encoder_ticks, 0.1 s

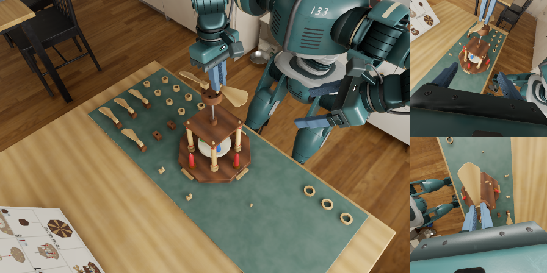R joints 136 0 -124 67 -32 81 139, 478 30 327, 1 11 -99, 100 1 1, 11. L joints 114 81 -89 113 135 -69 -37, 403 232 337, 24 -75 -62, -95 -31 1, 90. Torso joints 399. Base. Camera 864 421 833, -39 -46 -79, -72 69 -5
3594,2053,639,2810,1686,2969,3626,11,3345,2965,1035,3331,3582,1265,1632,90,399,0,0,2048

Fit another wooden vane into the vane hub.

3591,2055,638,2816,1683,2961,3627,0,3345,2964,1035,3331,3582,1265,1632,90,399,0,0,2048
